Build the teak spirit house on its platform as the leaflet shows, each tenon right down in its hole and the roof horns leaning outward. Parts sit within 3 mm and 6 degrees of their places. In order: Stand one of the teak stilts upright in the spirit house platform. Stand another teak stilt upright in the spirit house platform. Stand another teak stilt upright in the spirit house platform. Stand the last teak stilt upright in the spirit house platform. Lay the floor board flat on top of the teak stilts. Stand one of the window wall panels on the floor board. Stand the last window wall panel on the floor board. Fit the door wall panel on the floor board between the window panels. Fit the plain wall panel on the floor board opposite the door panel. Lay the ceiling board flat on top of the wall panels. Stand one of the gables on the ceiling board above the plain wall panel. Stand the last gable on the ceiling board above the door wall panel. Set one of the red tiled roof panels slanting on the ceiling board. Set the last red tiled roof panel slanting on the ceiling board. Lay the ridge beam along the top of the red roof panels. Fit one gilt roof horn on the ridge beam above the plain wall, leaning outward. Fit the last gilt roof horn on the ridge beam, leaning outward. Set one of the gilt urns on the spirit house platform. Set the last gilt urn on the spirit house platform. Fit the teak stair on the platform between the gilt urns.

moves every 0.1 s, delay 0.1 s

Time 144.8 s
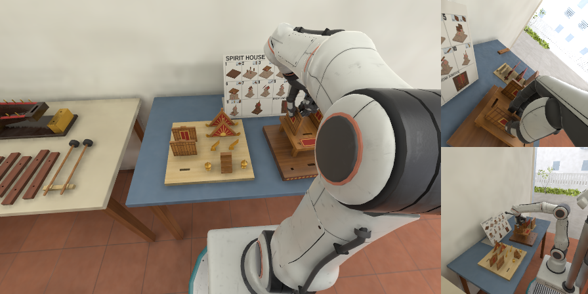C551 R576613385501600499599500515010t521551678i533582678m508581678r486561580l469559572e538530273 E496551

Rt500493499m500508499r500496505l500498505
Rr500498509l501498508
Rr500499506l501499506
Rr500499505l500500504
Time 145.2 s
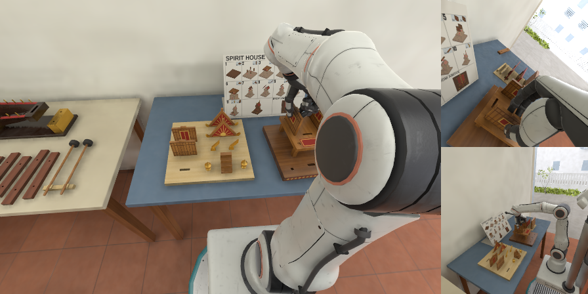C551 R576613385501600499599500515024t521544677i533588678m508589677r486557589l470556581e538530273 E496551

Rr500500503l500500502
Rr500500503l500500502
Rr500500503
Rl501499502
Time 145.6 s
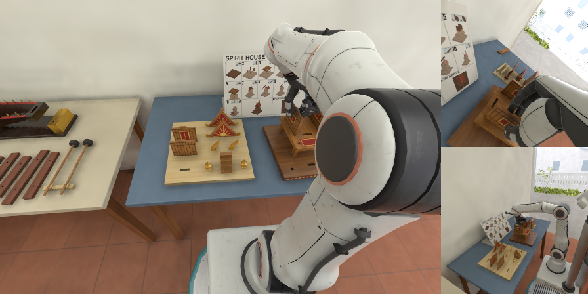C551 R576613385501600499599500515024t521544676i533588678m508589677r486557593l469556583e538530273 E496551

Rt500501500
hold
R500493500t500494500i500506500m501506500
R500482500i500507500
R497472499500498500500
R491468498500496500500
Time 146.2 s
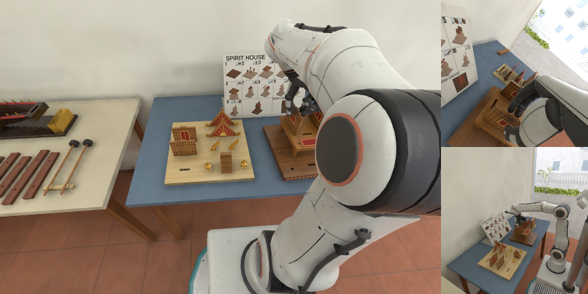C551 R576606385501600499599500516035t521538677i533595678m509594677r486557594l470555584e538530272 E496551

R477474498500493500500
R459488499500488500500
R446500498500484500500
R439505498500480501500
